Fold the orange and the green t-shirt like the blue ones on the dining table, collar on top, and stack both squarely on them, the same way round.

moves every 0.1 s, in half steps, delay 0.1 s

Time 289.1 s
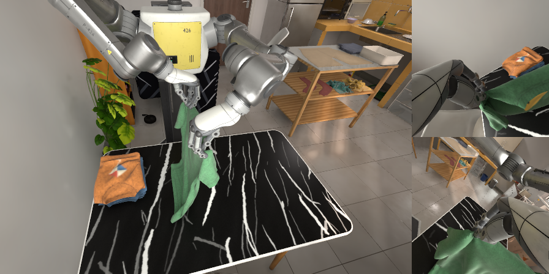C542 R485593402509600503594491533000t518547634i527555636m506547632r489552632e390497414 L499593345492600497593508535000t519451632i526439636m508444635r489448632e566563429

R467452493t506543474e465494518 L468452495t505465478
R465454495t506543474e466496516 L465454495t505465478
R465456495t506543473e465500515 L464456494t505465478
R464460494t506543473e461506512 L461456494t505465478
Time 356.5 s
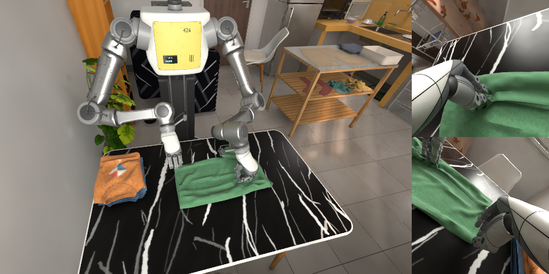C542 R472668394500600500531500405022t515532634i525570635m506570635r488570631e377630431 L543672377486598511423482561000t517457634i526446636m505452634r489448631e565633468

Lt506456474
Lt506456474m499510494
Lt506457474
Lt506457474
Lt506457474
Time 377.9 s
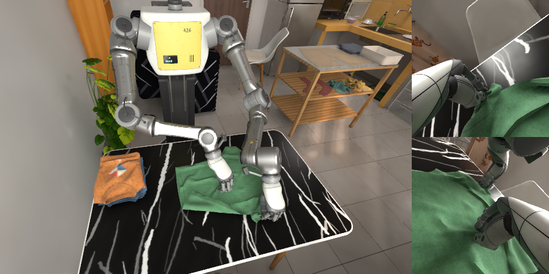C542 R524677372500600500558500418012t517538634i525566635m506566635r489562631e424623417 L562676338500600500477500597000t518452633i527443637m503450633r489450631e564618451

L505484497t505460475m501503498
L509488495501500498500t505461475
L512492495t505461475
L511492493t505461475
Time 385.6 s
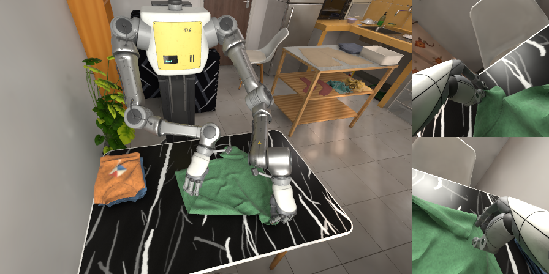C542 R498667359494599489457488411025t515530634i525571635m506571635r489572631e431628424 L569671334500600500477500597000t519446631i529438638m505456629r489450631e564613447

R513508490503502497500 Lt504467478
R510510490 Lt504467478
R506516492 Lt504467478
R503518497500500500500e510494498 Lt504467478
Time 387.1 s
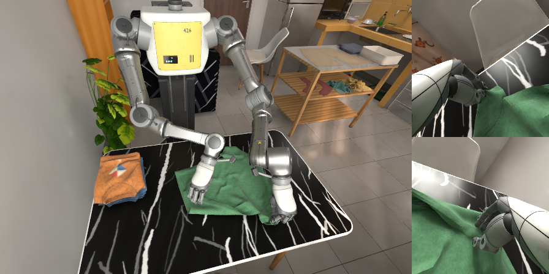C542 R502676355495599491455490411022t515531634i525569635m506569635r489570631e436626424 L569671334500600500477500597000t519446631i529439638m505456629r489450631e564613447

Ri500495500m500495500r500495500 Lt504467478
Rt500503500i500495500m500495500r500495500 Lt504467478
Ri500495500m500495500r500495500 Lt504467478
Rt500503501i500495500m500495500r500495500 Lt504467478
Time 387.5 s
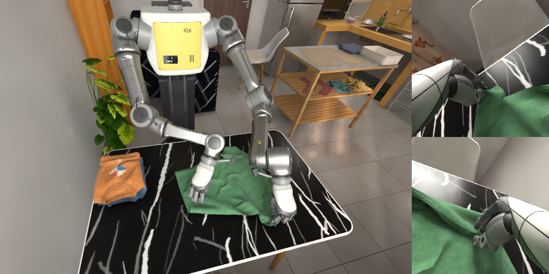C542 R502676355495599491455490411014t516534634i525564636m506564635r489564631e437626424 L569671334500600500477500597000t519445631i529438638m505457629r489450631e564613447

Rt500503501i500494500m500495500r500495500 Lt504467478
Rt501505500i500494500m500495500r500495500 Lt504468478
Rt501507500i500493500m500495500r500495500 Lt504468478
Rt501507500i500493499m500494500r500495500 Lt504468478
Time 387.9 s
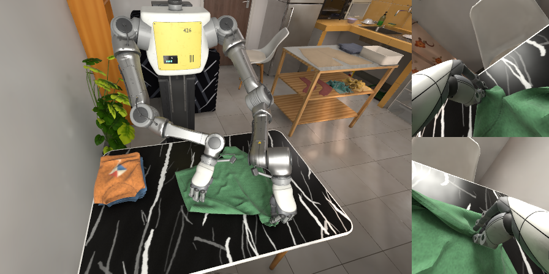C542 R502676355495599491455490411004t516537635i525558636m506557636r489557631e437626424 L569671334500600500477500597000t519445631i529438638m505457629r489450631e564613447

Rt501507499i499494498m500494499r500495500 Lt504468478
Rm500497499 Lt504468479
Rt503525491i496487495m499492496 Lt504468479
Rt505540480i494478489m499487492 Lt504468479
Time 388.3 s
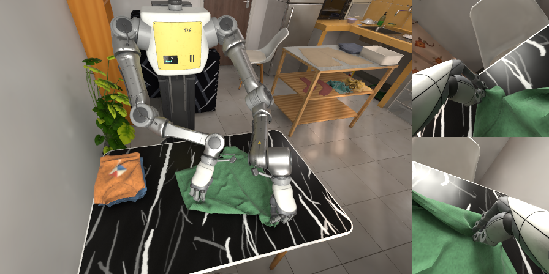C542 R502676355495599491455490411000t517539636i526555636m507556637r489552632e437626424 L569671334500600500477500597000t520445631i529438638m505457629r489450631e564613447

Rt507548472i492473485m499484490 Lt504468479
Rt507548472 Lt504468479
Rt507547473 Lt504468479
Rt507546473m500486492 Lt504468479
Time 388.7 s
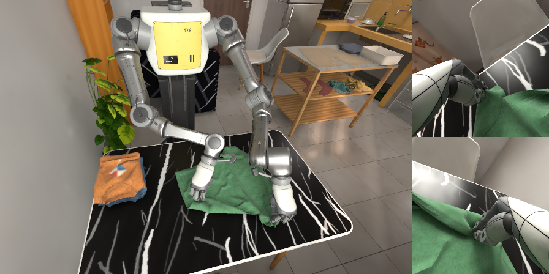C542 R502676355495599491455490411000t517543635i526554636m505553635r489551632e437626424 L569671334500600500477500597000t520445631i529438638m505457629r489450631e564613447

Rt507545473 Lt504468479
Rt506545473 Lt504468479
Rt506545473 Lt504468479
R496492499498498499500t506545473 Lt504468479
R493484496497496500500t506545473 Lt504468479
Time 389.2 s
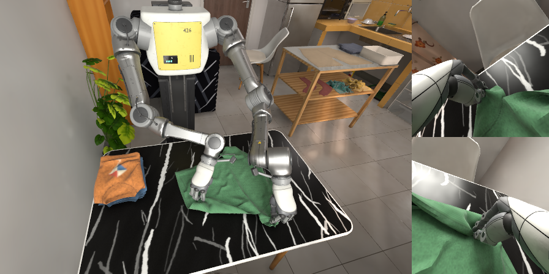C542 R502676355495599491455490411000t517543635i526554636m504552634r489551631e437626424 L569671334500600500477500597000t520445631i529438638m505457629r489450631e564613447

R491480495497494500500t506545473 Lt504468479
R494478495497494500500t506544473 Lt504468479
R492480494497494500500t506544473 Lt504468479
R491480495496494502500t506544473 Lt504468479
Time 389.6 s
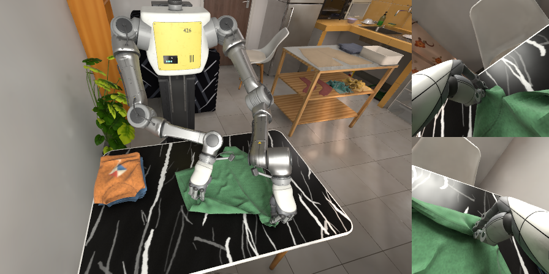C542 R501672354495599489459488410000t517543634i526554636m504552634r489551631e434626423 L569671334500600501477500597000t520445631i529438638m505457629r489450631e564613447

R494484498t506544474 Lt504468479
R497492500t506544474 Lt504468479
Rt506544474 Lt504468479
Rt506544474 Lt504468479
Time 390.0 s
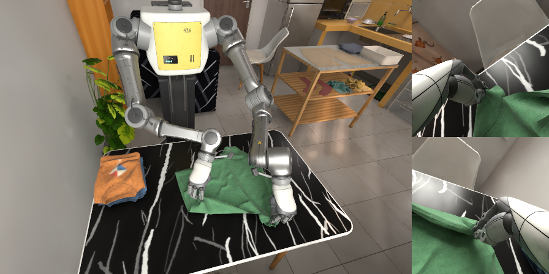C542 R500670353495599487461486409000t517544634i526555636m504552634r489551631e432626422 L569671334500600501477500597000t520445631i529438638m505457629r489450631e564613447

Rt506544474 Lt504468479
R499498502500498500500t506544474 Lt504468479
R495494491500492500500t506544474 L495488506497500500500t504468479
R491488477500484500500t506544474 L494476511496500499500t504468479
R488484467500478500500t506544474 L494472513494502498500t504468479
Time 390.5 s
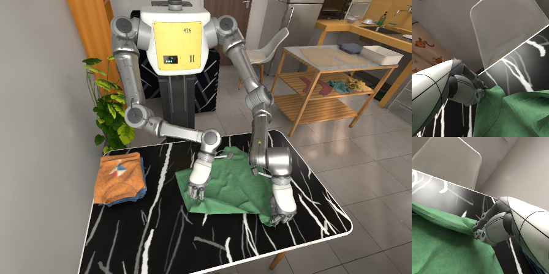C542 R500670353495599487463486408000t517544634i526555636m504552634r489551631e431626422 L569671334500600500477500597000t520445631i529438638m505457629r489450631e565614448

R489482466498476499500t506544474 L493472515493502499500t504468479
R490484468498478499500t506544474e469482477 L492470516493500499500t504468479
R490488471498480499500t506543474e474482478 L491470521493498499500t504468479
R490490474498482499500t506543474 L490470525493498499500t504468479
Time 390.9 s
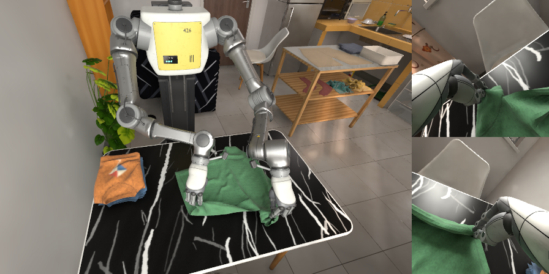C542 R498667345497599486479486403000t518544634i526555636m504552634r489551631e425623417 L568665337501600495477506597000t520445631i529438638m505457629r489450631e569617453

R493492476498482499500t506543474 L487472528493498499500t504468479
R495494478497482497500t506543474 L489470530491498498500t504468479
R492494478496484499500t506543474 L489472530491498498500t504468479
R492494481496484499500t506543474 L487474528491498498500t504468479
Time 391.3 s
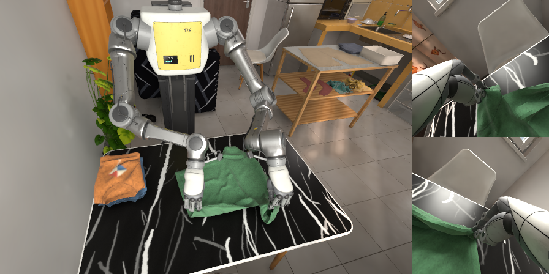C542 R497665339499599485493485401000t518545634i526555636m504552634r489551631e420620414 L566658342503599488476512596000t520445631i529438638m505457629r489450631e573620460

R494494482496484499500t506543474 L487474528491496498500t504468479
R493496489496484499500t506543474 L486480533490496497500t504468479
R493498496493486499500t506543474 L485486537490498497500t504468479
R493498502491486498500t506543474 L484490539490498497500t504468479
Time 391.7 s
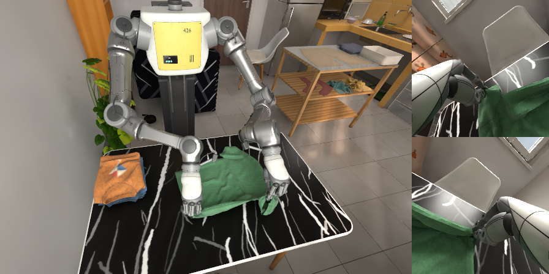C542 R496665335501598482505482402000t518545634i526555636m504552634r489551631e416619413 L563653348505598481474520594000t520445631i529438638m505457629r489450631e575625467

R493498505491486498500t506543474 L484490539490498497500t504468479
R491500505491486498500t506543474 L484492539490498497500t504468479e503518531
R492500504491486498500t506542474 L484492539490496497500t504468479
R492500506491488498500t506542474 L484496539491496498500t504468479i489534484
